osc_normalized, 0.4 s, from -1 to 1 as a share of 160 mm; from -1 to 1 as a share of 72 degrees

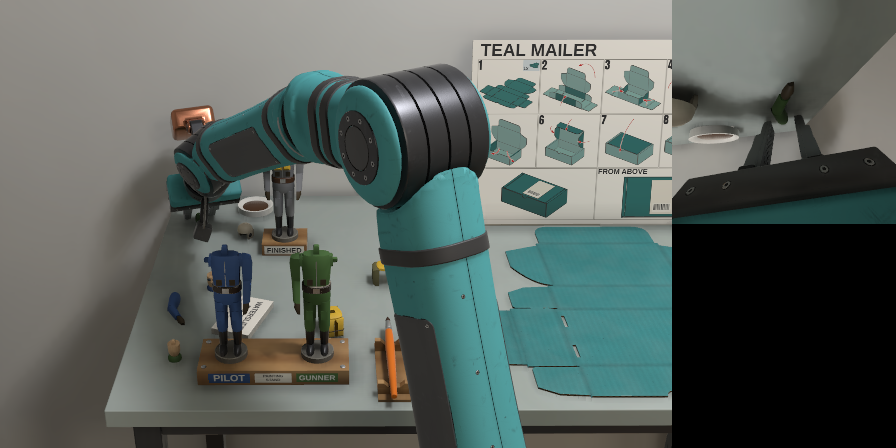R 920 -196 18, 64 -28 -72, 39 92 0, 30. Base. Camera -282 534 718, 67 -58 -46, -65 -76 0

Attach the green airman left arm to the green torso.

[0.002, 0.004, 0.002, 0.001, 0.001, 0.007, 1.00, 0.000, 0.000, 0.000]
